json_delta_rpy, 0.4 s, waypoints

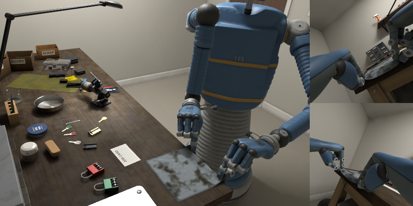R 798 -177 17, 72 13 -68, 70 -13 71, 0, tips 25 61 199, 30 85 201, 11 70 112, -18 65 99. L 932 -40 18, 58 -49 -64, -49 42 -77, 0, tips 23 -61 198, 32 -82 200, 11 -72 101, -19 -69 90. Camera 1769 -156 763, -85 -18 -49, -23 97 6

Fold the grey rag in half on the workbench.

{"right": {"position": {"x": 5.2, "y": -10.0, "z": 46.0}, "rotation": {"roll": -2.3, "pitch": 3.5, "yaw": 1.8}, "thumb": {"thumb_x": 2.1, "thumb_y": 10.7, "thumb_z": -2.9}, "index": {"index_x": 1.1, "index_y": -9.5, "index_z": -3.1}, "middle": {"middle_x": 0.0, "middle_y": 0.0, "middle_z": 0.1}, "ring": {"ring_x": 0.0, "ring_y": 0.0, "ring_z": 0.1}}, "left": {"position": {"x": 0.8, "y": -1.8, "z": 44.9}, "rotation": {"roll": -1.8, "pitch": 4.7, "yaw": 5.3}, "thumb": {"thumb_x": 7.5, "thumb_y": -32.1, "thumb_z": -13.0}, "index": {"index_x": 4.6, "index_y": 33.0, "index_z": -14.9}, "middle": {"middle_x": 0.0, "middle_y": 0.5, "middle_z": 0.7}, "ring": {"ring_x": 0.0, "ring_y": 0.4, "ring_z": 0.2}}}
